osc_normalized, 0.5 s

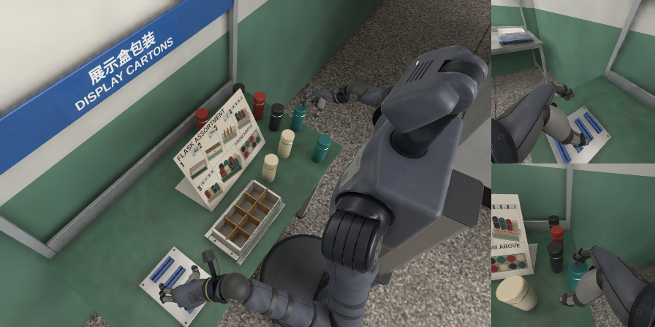R 357 -427 995, 28 43 -86, 84 -55 0, 67, tips 15 6 125, 24 88 125, 6 88 125, -10 40 66, -21 39 59. L 416 420 1052, 58 -28 -76, -43 -90 0, 86, tips 15 3 124, 24 -97 126, 7 -97 125, -10 -40 66, -22 -39 60. Base. Camera 178 531 2024, 23 -48 -85, -87 -49 4

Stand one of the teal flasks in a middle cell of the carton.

[0.197, -0.171, 0.012, 0.223, -0.194, -0.319, -0.41, 0.000, 0.000, 0.000, 0.000, 0.000, 0.000, 0.000, 0.000, 0.000, 0.000, 0.000, 0.000, 0.000, 0.000, 0.000, 0.000, 0.000, 0.000, 0.000, 0.000, 0.000, -0.78, 0.000, 0.000, 0.000, 0.000, 0.000, 0.000, 0.000, 0.000, 0.000, 0.000, 0.000, 0.000, 0.000, 0.000, 0.000, 0.000, 0.000, 0.000]
